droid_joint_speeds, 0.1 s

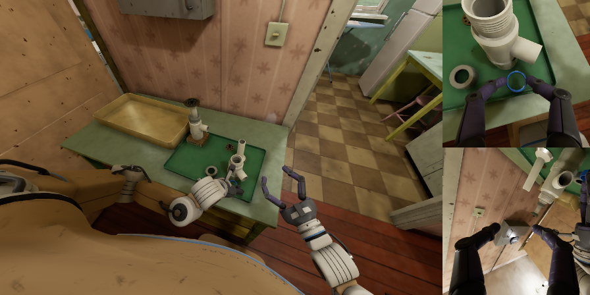R joints 8 37 -69 121 31 -8 -97, 369 -51 204, 77 64 0, -58 70 -41, 56, tips 0 -37 146, 0 36 147. L joints 32 21 -92 115 58 -83 114, 358 84 63, 58 -15 -80, -21 -98 3, 33, tips 0 25 146, 0 -24 146. Torso joints 561. Base. Head 21 50. Camera 88 27 626, 60 23 -77, 36 -93 0

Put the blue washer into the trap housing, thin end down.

[0.00, 0.00, 0.00, 0.00, 0.00, 0.00, 0.00, 0.56, 0.000, 0.000, 0.000, 0.000, 0.000, 0.000, -1.40, 0.02, 1.86, 0.48, -1.67, 0.55, -0.42, 0.86, 0.000, 0.000, 0.000, 0.000, 0.000, 0.000, -0.001, 0.000, 0.000, 0.00, 0.00, 0.00]
